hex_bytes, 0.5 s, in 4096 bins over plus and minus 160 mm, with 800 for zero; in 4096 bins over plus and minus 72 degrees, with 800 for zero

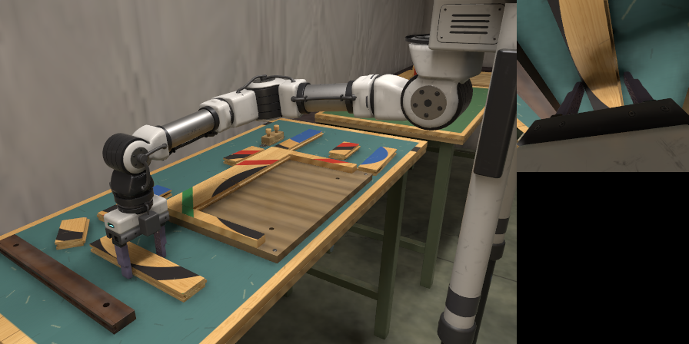R -237 473 693, 0 100 0, 61 0 80, 72. Base. Camera 488, -1 39 92, 100 3 0

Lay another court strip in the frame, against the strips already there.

8008008008008008008DF800800800
